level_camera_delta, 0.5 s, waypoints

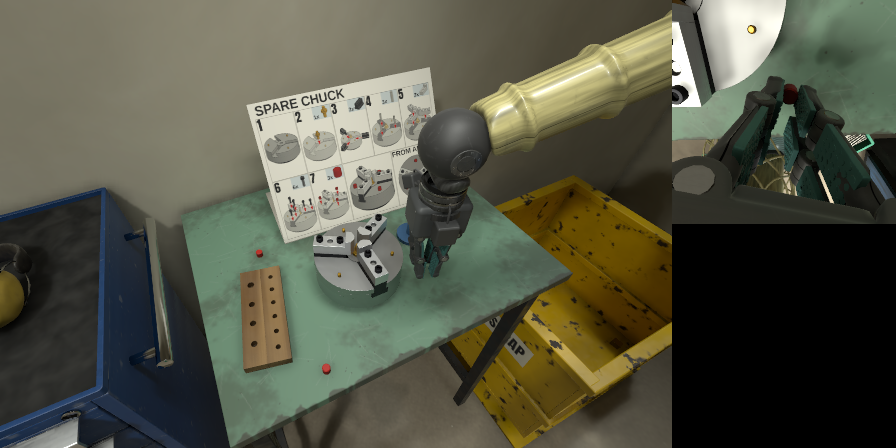R 135 472 371, -1 100 0, 99 1 10, 13. Camera 582, -3 71 70, 100 4 0

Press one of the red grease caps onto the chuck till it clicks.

R455505532500492500487
